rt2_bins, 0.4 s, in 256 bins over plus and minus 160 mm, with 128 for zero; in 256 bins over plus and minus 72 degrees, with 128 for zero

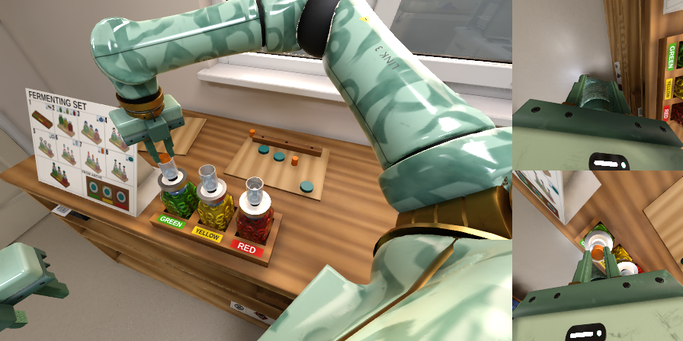R 542 -114 226, 17 0 -99, 1 -100 0, 22. L 403 149 168, 17 2 -98, 9 -100 0, 40. Base. Head -40 45. Camera 143 -52 518, 54 -45 -71, -64 -77 0

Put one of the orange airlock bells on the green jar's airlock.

0 128 128 128 128 128 128 162 128 128 128 128 128 128 162 128 128 128 128 128
